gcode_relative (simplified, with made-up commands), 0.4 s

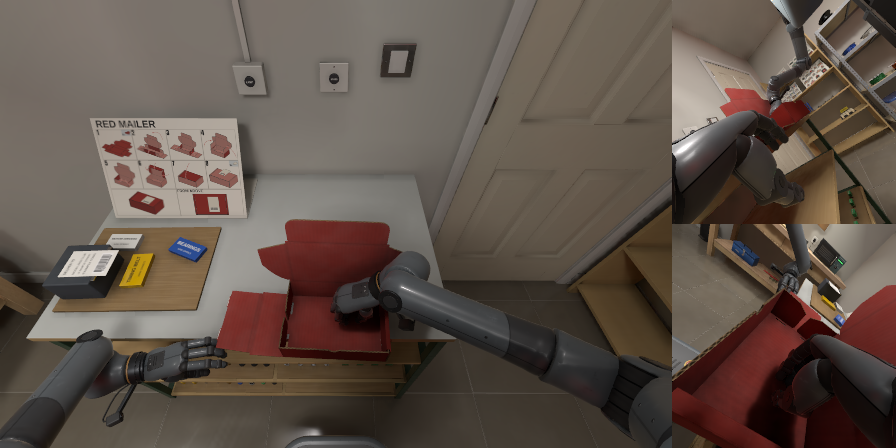R 414 -38 819, 0 -1 -100, 7 100 -1, 14, tips 17 31 123, 25 61 124, 6 62 124, -14 62 121. L 320 293 765, 16 -70 -69, -16 68 -72, 64, tips 16 -6 124, 27 -87 125, 6 -87 125, -16 -87 121. Base. Head 0 50. Camera 124 0 1517, 65 0 -76, 0 -100 0

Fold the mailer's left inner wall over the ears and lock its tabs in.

T1 G91 G1 X0.0 Y0.0 Z0.0 A0.0 B0.0 C0.0 S14.8
T1 M100 (index) 0.4 1.2 0.0
T2 G91 G1 X10.6 Y-42.2 Z52.4 A-2.5 B-0.5 C-6.0 S59.4
T2 M100 (thumb) -0.1 -3.8 0.0
T2 M100 (index) 0.5 3.3 0.0
T2 M100 (middle) 0.0 2.3 0.0
T2 M100 (ring) -0.4 2.3 0.0
